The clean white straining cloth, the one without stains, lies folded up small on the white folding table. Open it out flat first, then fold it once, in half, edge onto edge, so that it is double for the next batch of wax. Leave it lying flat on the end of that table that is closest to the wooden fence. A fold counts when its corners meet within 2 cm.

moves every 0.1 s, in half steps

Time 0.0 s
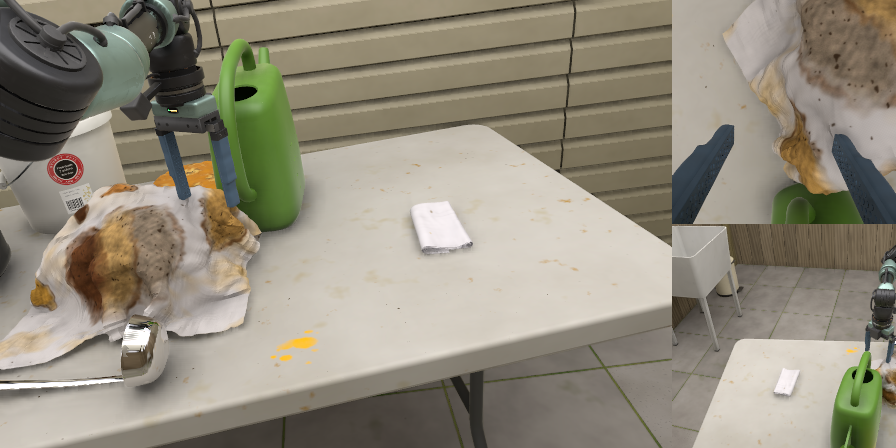C529 R446577418500600500412500548080e443517343

hold
R510494499
R526486495
R548476490
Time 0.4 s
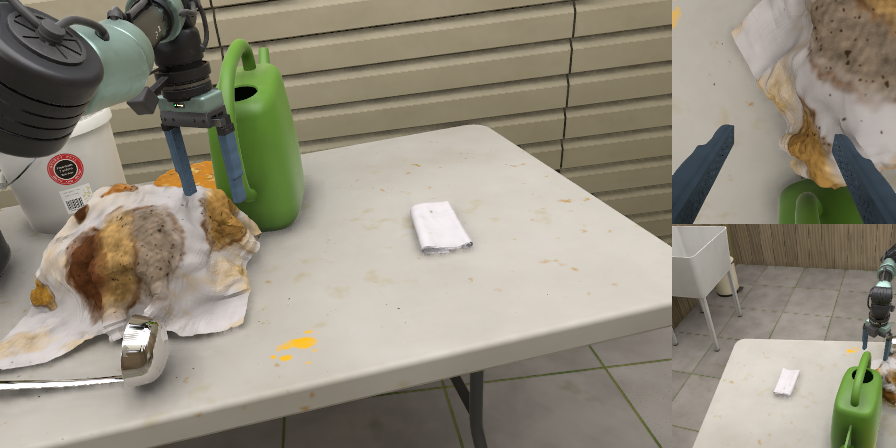C529 R450575417500600500412500548080e444516343

R567468487
R577464488501502498500
R583464494505506496492
R584470504508512491500
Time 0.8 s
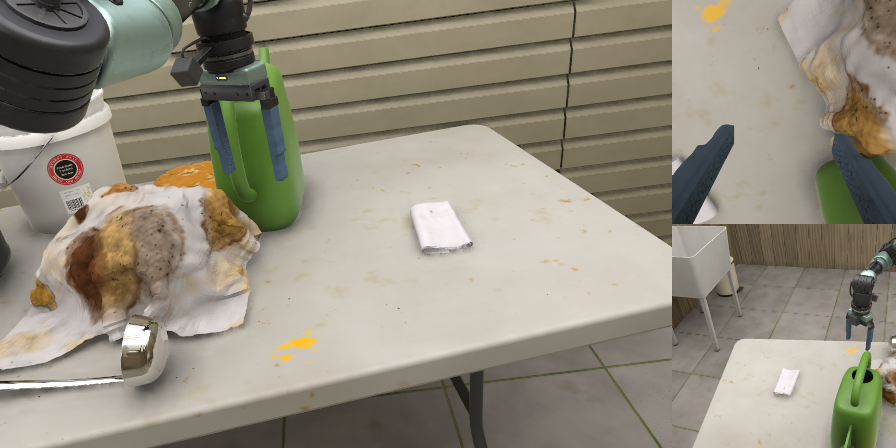C529 R467567416502600503414501551073e448512341

R583480513511518486486
R578488522515522483500
R569492525516524482495
R562496528516524482500
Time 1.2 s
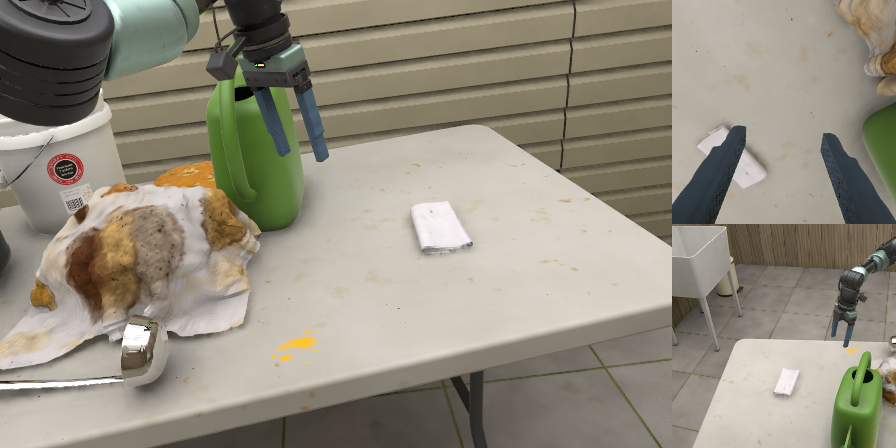C529 R484565420516598511424505565061e449511342

R560498529516524482494
R560498529518522483500
R560496529518522483494
R561496527516524482500
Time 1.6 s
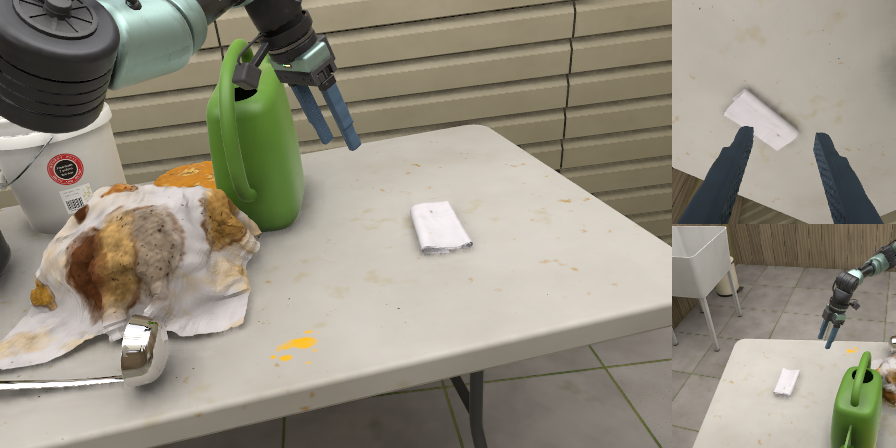C529 R497564427531593520437505578049e448513345

R559498526516524482495
R560498529516522482500
R560496529515522483496
R553496525514522485500
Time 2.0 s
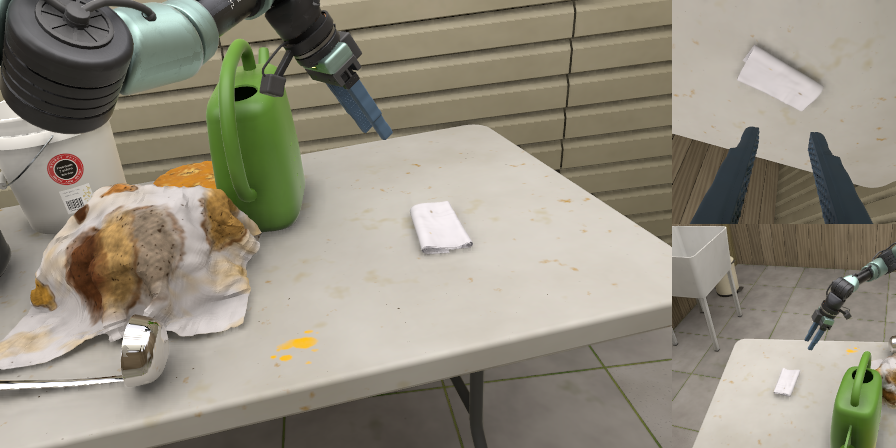C529 R510563433546586523453502588040e448515350

R544498520513518487500
R529498513508510491500
R510498506503504495500
R502500501
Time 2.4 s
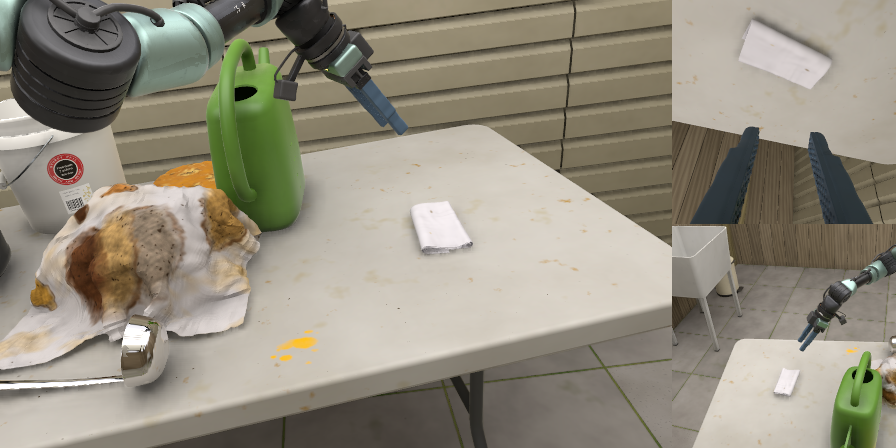C529 R515563435552582523459500591040e448516353

hold
hold
R500504500
R500512500e505510496
R498526499e505524496
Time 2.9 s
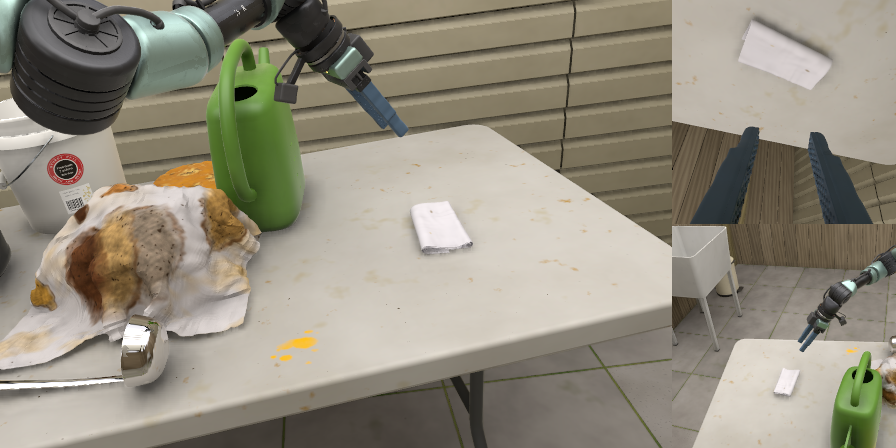C529 R515565435552582524459500591040e449517353

R500538500e501538498
R500548500e497544501
R500554500e497546501
R500548500e498544499
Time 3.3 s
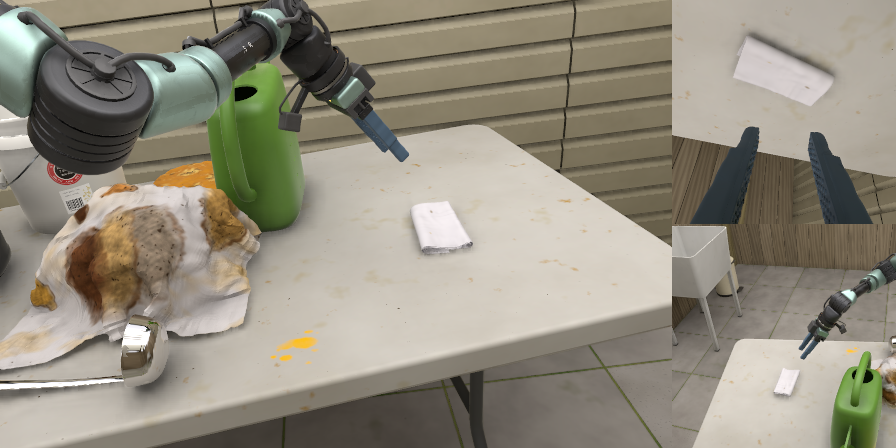C529 R515575435552582524459500591040e448526353

R500544500e500542500
R500540500e500542500
R501540498e500542500
R500540500e500542500
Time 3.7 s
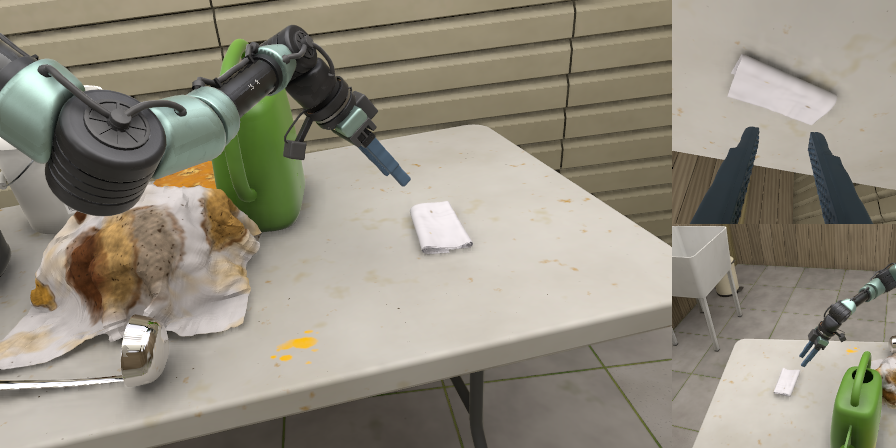C529 R515584435552582524459500591040e448535353

R500542500e500542500
R500542500e500542500
R500540500e500540500
R500540500e500540500
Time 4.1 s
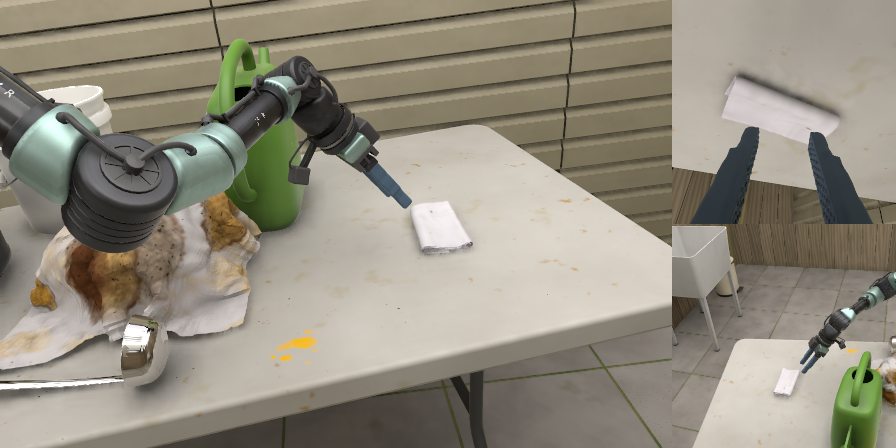C529 R515593435552582524459500591040e448544353

R500536500e501538498
R500526500e504536498
R500514500e504522498
R500504500e501506498
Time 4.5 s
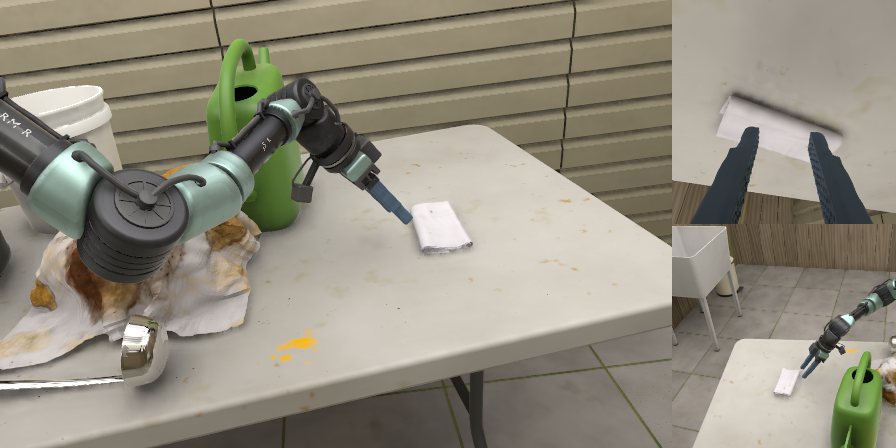C529 R515599435552582523459500591040e449552353

hold
hold
hold
R503502502500502500496
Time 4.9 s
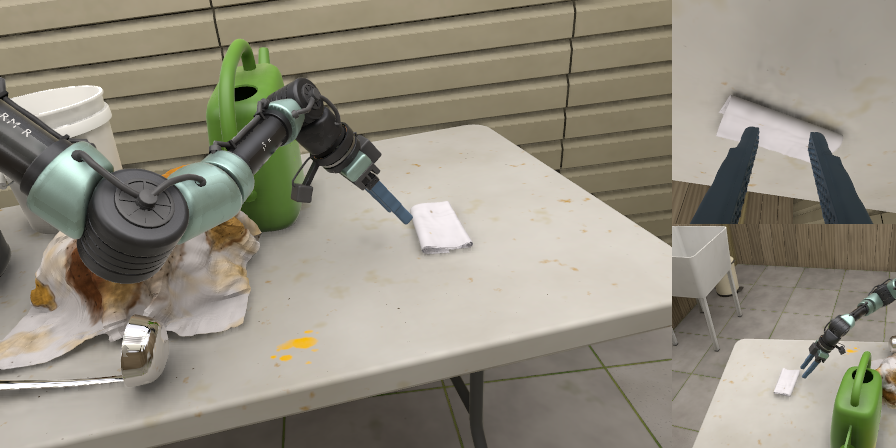C529 R515599435552582523459500591040e449551353

R519506507502506497500
R541512513503512490494
R563522520505520484500
R575526522506526483496
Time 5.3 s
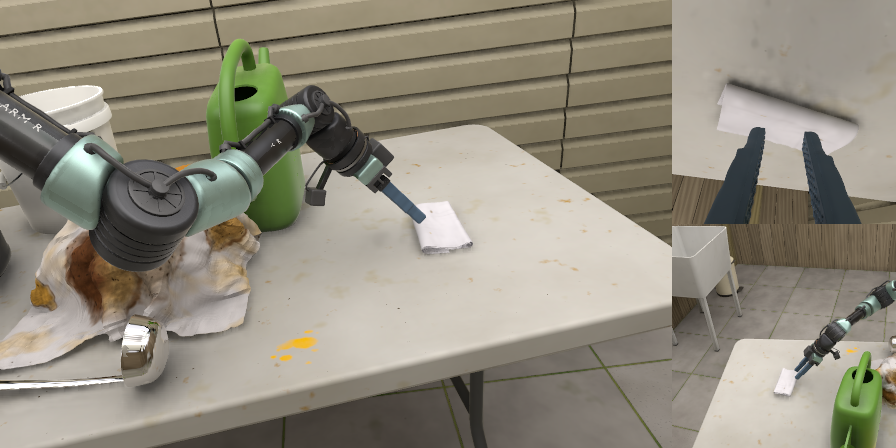C529 R523602438560578520467501595030e450551358

R571528522506524483500
R560530517506518487500
R538528511502510492500
R517522503
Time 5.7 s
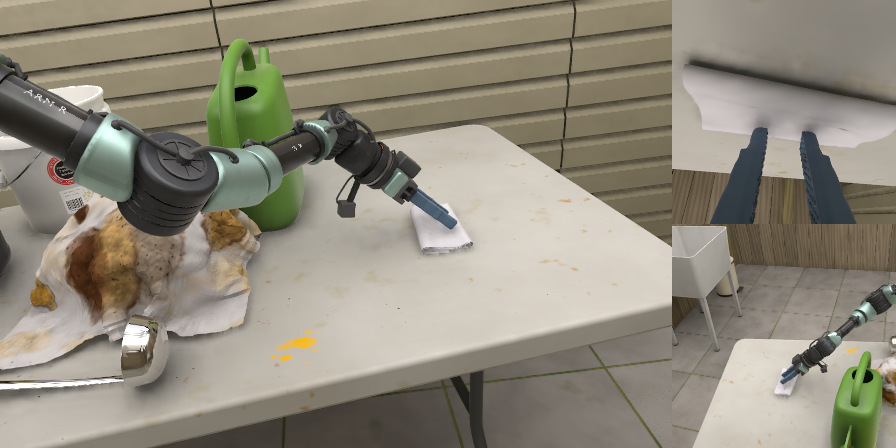C529 R536608442569571514481500598026e453549370

R504512500
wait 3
R500504500
hold
hold
R500502500
R500500500
hold
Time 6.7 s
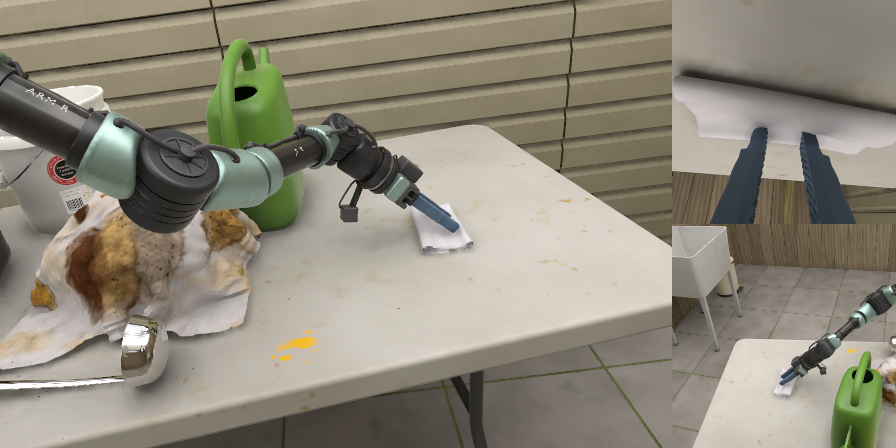C529 R537610442569571514481500598026e452549371

hold
R502502501500500500492
hold
R500500500
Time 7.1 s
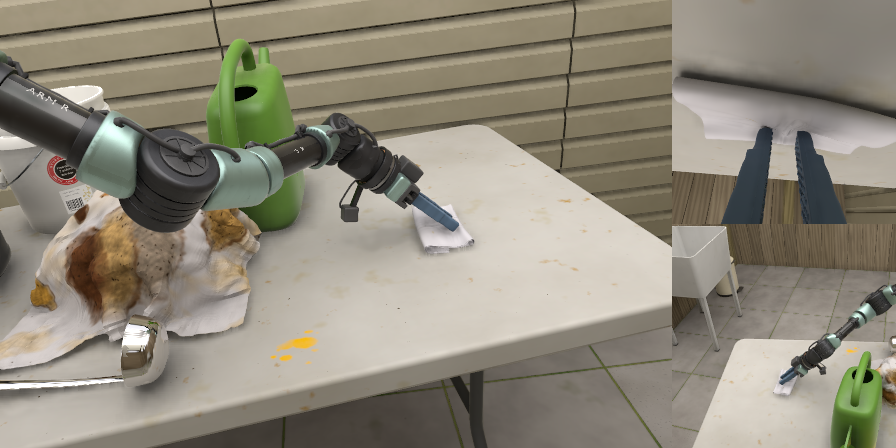C529 R537610442569571514481500598018e453549371

hold
R500502500500500500494
hold
hold
hold
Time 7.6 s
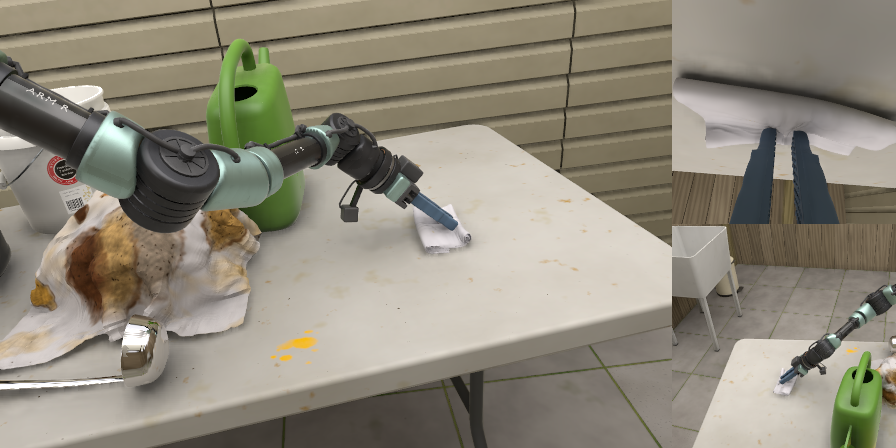C529 R537610442569571514481500598012e452549371

R500500500500500500495
hold
R500502500500500500503
hold
R500500500500500500495
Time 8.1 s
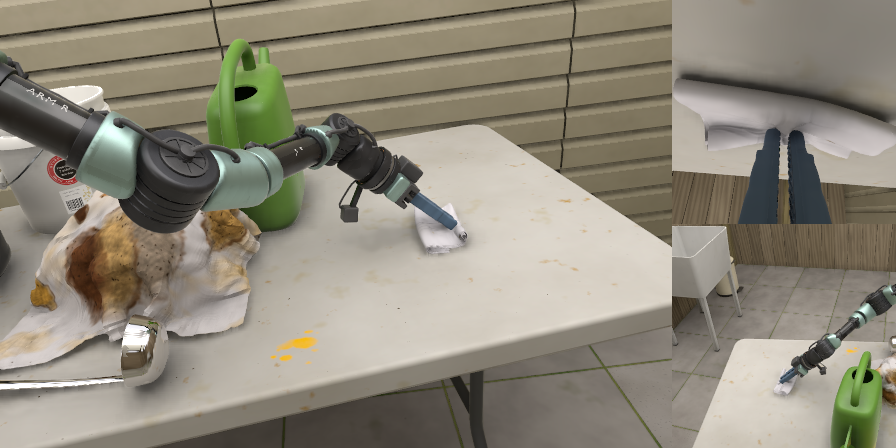C529 R537610442569571514481500598006e452549371

hold
hold
hold
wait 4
R494486499
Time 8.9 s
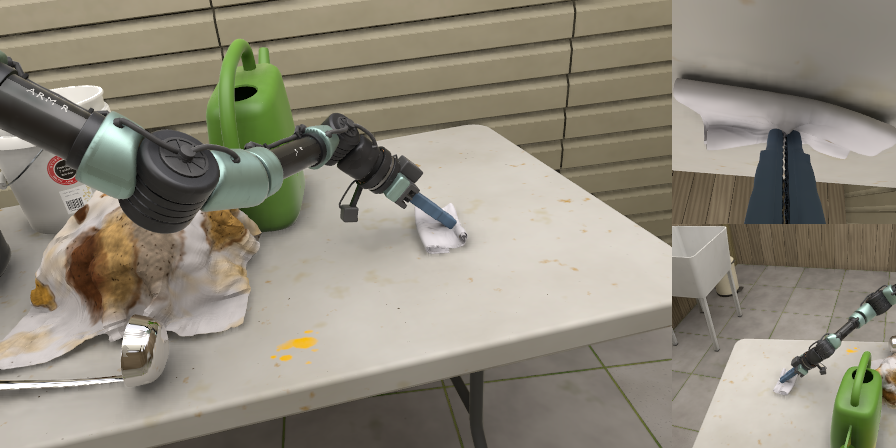C529 R537610442569571514481500598002e452549371

R488472497501500503500
R482460496500500507500
R477454495497500512500
R474458496495500516500
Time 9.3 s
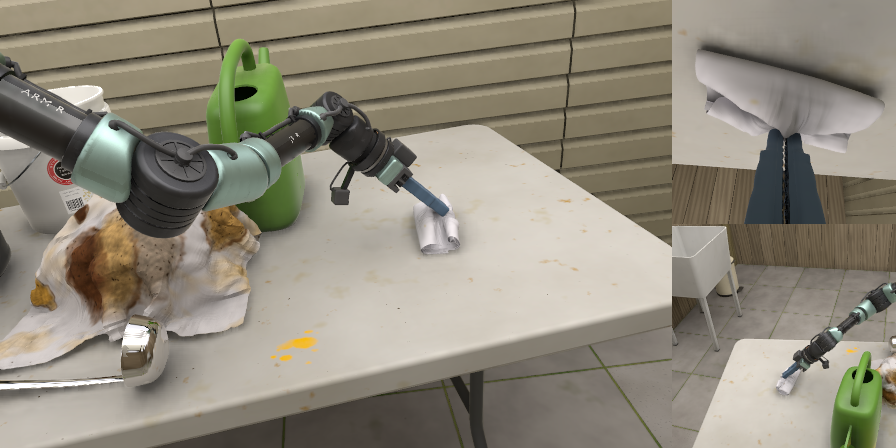C529 R533602441566574513481499598002e453548367

R476468497496500514500
R488482497499500509500
R497494498
hold
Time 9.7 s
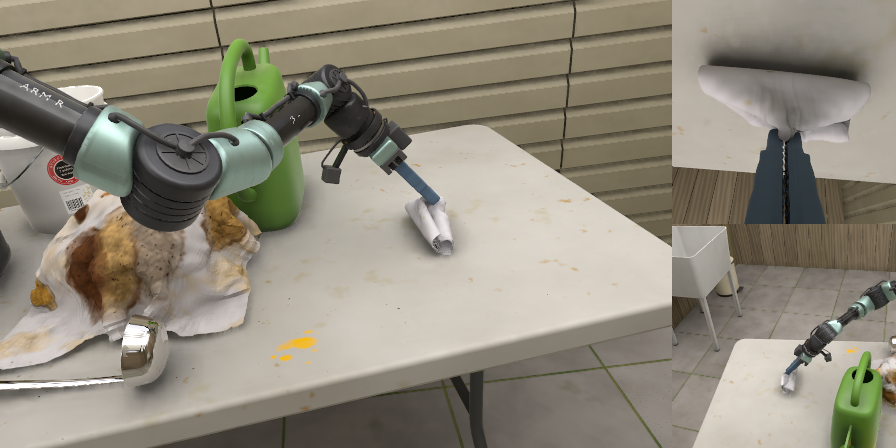C529 R530597440560579512481500598002e455546366

hold
hold
R491496499498500508500
R483488494496500518500
R477484488495498527500
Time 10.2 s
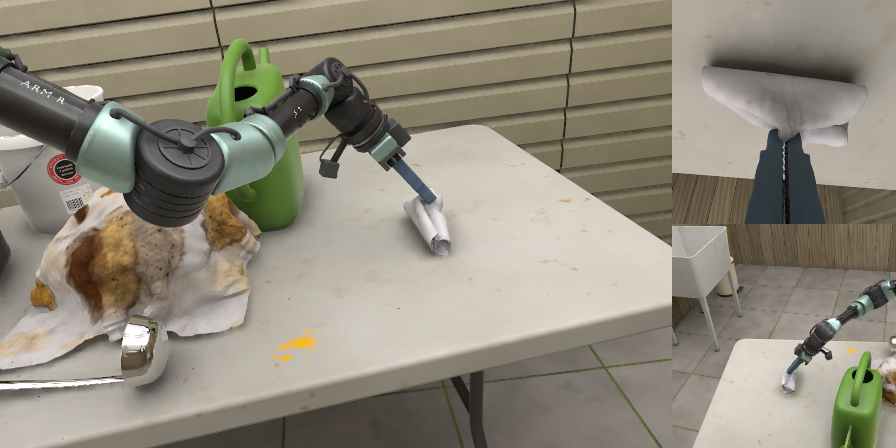C529 R528596440555583511481500598002e456545367

R471484487495496532500
R466490486492496533500
R462496486491498534500
R457500486491498534500
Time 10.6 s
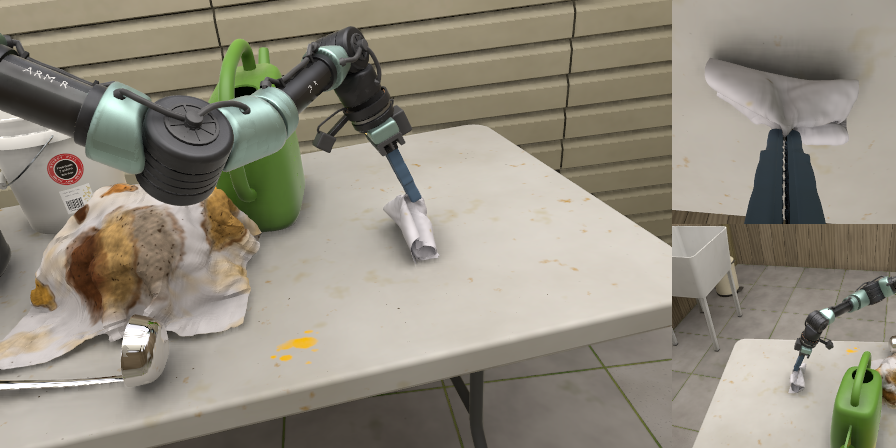C529 R520594437533594507478500598002e460540368

R454502484494496534500
R449504483494496534500
R444506480492498533500
R438508479492498533500
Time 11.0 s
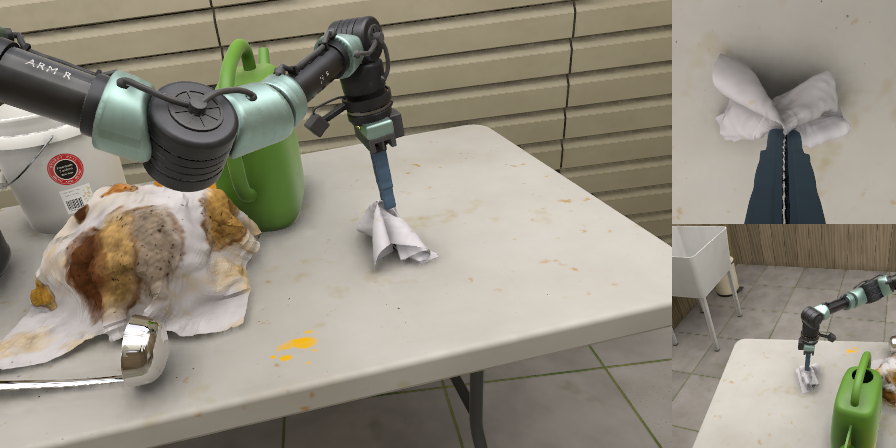C529 R509594433508600502476500597002e461538370

R435510477492498533500
R442510479492498528500
R455506485495498520500
R475502492495498511500
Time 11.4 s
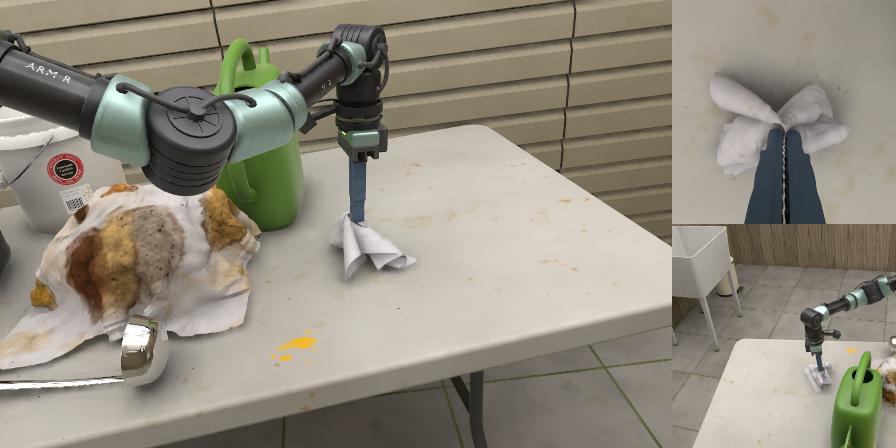C529 R497596429488599497475500597002e460539370

hold
hold
hold
hold
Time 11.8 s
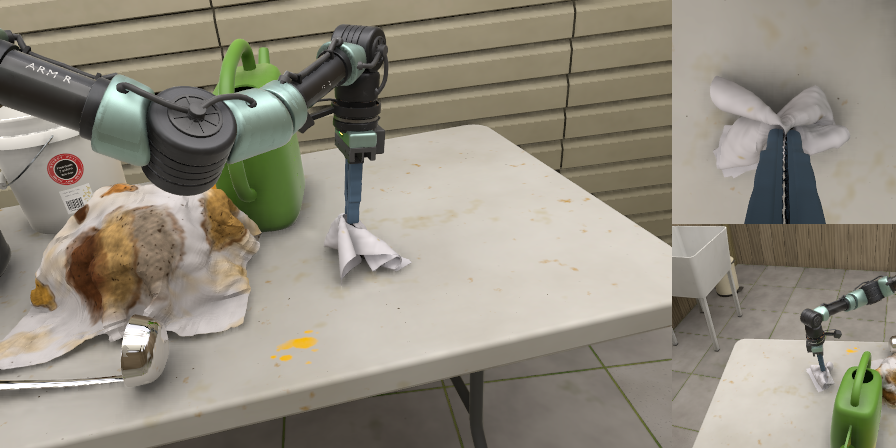C529 R496596428486599496474500597002e460539370

hold
hold
R500502500501500498500
R499508497502500492500e487520487
R496514495505500484500
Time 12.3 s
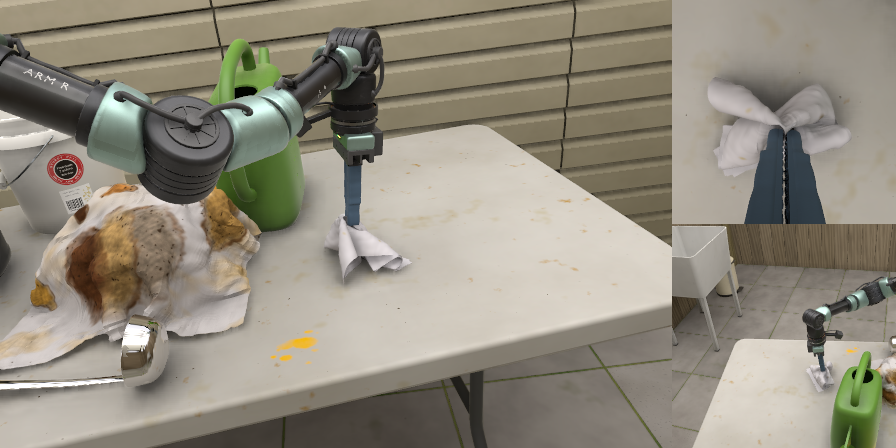C529 R496597428491600498474500597002e459541369

R494520494507500476500
R494522491508500472500
R494520494507500474500
R496516495505500480513
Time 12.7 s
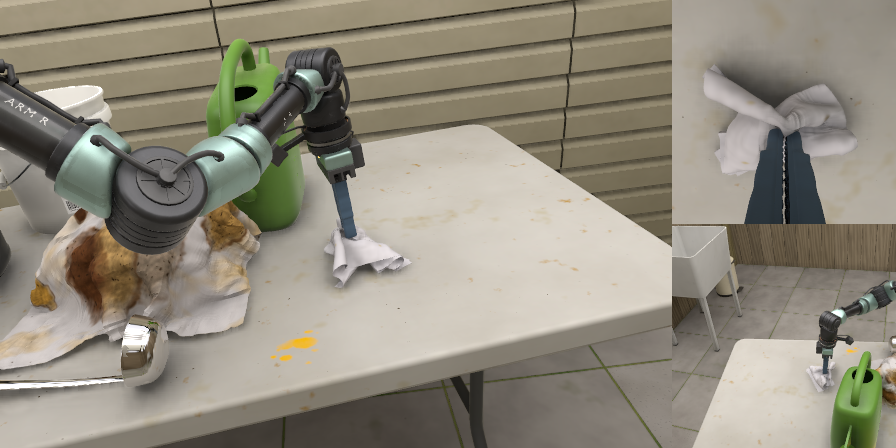C529 R494602427510599503474500597002e452549361

R498508496503500488500
R498502499
hold
R500500500499500502515
